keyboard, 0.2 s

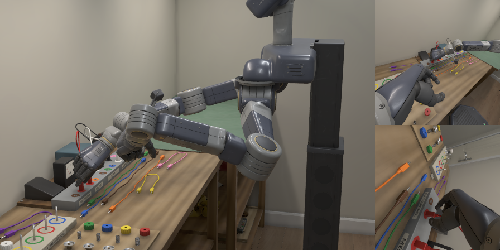R -347 612 1744, -56 81 18, -33 -2 -95, 15, tips 18 24 125, 15 66 126, 7 43 74, -10 40 66, -21 39 59. L -115 440 1483, 39 70 59, 83 0 -56, 13, tips 15 -27 125, 15 -67 125, 6 -43 74, -10 -40 66, -21 -39 59. Base. Camera 681, 0 24 97, 100 0 0

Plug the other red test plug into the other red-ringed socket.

R> d13 r25 s2 l1 thumb -6 5 0 L> x1
